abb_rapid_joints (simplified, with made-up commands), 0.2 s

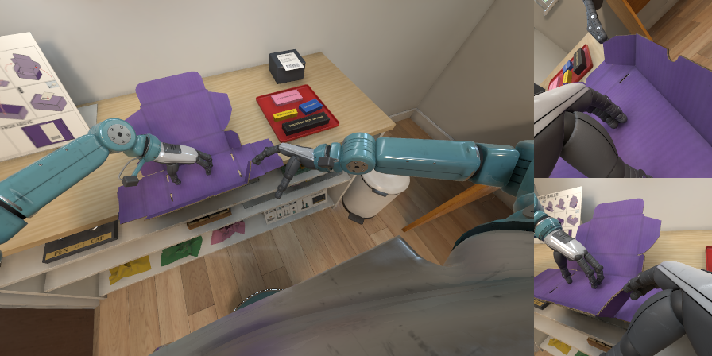R joints 32 66 -55 122 52 -19 65, 425 -141 73, -7 76 -64, 99 10 1, 96, tips 15 -12 123, 21 106 124, 4 106 125. L joints 76 22 -82 68 99 -54 -54, 546 44 17, 1 -1 -100, -4 100 -1, 75, tips 15 -1 125, 21 -89 126, 4 -93 125. Torso joints 248. Base. Camera 155 -27 528, 49 -21 -84, -39 -92 0
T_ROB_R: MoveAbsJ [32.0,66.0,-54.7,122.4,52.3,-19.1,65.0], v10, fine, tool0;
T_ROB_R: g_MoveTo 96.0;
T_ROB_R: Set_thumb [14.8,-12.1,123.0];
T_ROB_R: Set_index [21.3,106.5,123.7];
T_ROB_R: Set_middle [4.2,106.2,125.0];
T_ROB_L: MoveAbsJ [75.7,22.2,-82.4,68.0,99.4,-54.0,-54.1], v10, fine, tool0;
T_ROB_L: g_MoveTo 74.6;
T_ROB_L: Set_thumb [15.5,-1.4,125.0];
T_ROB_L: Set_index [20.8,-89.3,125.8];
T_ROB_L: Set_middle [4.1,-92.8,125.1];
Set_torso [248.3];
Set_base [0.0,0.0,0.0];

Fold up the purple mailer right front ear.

T_ROB_R: MoveAbsJ [32.7,65.8,-54.7,122.4,52.5,-20.2,65.0], v20, fine, tool0;
T_ROB_R: Set_thumb [14.8,-10.6,123.6];
T_ROB_R: Set_index [20.9,103.9,124.8];
T_ROB_R: Set_middle [4.2,104.2,125.0];
T_ROB_L: MoveAbsJ [75.1,22.1,-82.5,67.4,99.4,-53.9,-54.8], v30, fine, tool0;
T_ROB_L: g_MoveTo 59.8;
T_ROB_L: Set_thumb [15.4,-6.6,125.0];
T_ROB_L: Set_index [20.9,-88.7,125.7];
T_ROB_L: Set_middle [4.1,-90.9,125.0];
